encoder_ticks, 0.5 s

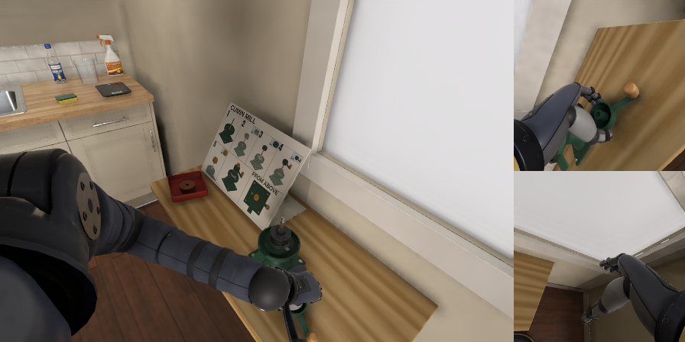R joints 112 12 -73 83 -107 102 -112, 547 17 549, 0 0 -100, 100 0 0, 96, tips 15 -12 123, 21 106 124, 4 106 125, -13 107 122, -28 104 102. L joints 0 43 -34 117 -3 -74 44, 427 288 33, -1 30 -95, -100 -3 0, 55, tips 15 -9 124, 24 -78 126, 7 -80 125, -10 -40 66, -21 -39 59. Torso joints 869. Camera 195 12 661, 30 75 -59, 94 -34 5
3322,2180,1220,2997,836,3208,772,96,15,-12,123,21,106,124,4,106,125,-13,107,122,-28,104,102,2048,2539,1663,3384,2011,1203,2546,55,15,-9,124,24,-78,126,7,-80,125,-10,-40,66,-21,-39,59,869

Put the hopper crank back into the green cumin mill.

3323,2180,1221,2998,836,3208,772,96,15,-12,123,21,106,124,4,106,125,-13,107,122,-28,104,102,2059,2556,1664,3417,2032,1172,2545,36,17,-36,121,23,-66,123,6,-66,122,-10,-41,61,-20,-39,56,869
